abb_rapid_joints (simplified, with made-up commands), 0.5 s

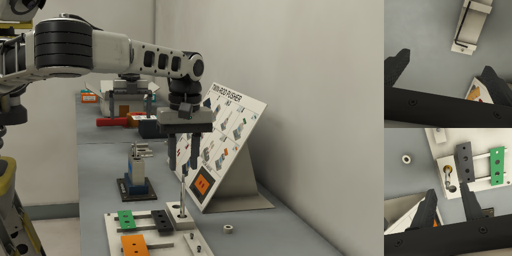R joints 118 63 -122 106 -80 81 -51, 422 -319 148, 0 0 -100, -100 1 0, 36. L joints 105 63 -105 118 -85 85 -36, 383 256 142, 0 0 -100, 100 0 0, 110. Torso joints 434. Base. Camera 193 -1206 436, 26 94 -22, 97 -26 3
T_ROB_R: MoveAbsJ [118.2,63.5,-121.6,106.0,-79.8,80.8,-51.2], v10, fine, tool0;
T_ROB_R: g_MoveTo 35.8;
T_ROB_L: MoveAbsJ [104.9,62.8,-105.0,118.3,-84.8,85.4,-35.7], v10, fine, tool0;
T_ROB_L: g_MoveTo 109.7;
Set_torso [433.7];
Set_base [0.0,0.0,0.0];

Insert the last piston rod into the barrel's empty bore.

T_ROB_R: MoveAbsJ [112.1,62.8,-123.0,105.8,-83.8,74.5,-50.3], v100, fine, tool0;
T_ROB_R: g_MoveTo 21.8;
Set_base [-0.1,0.0,0.0];
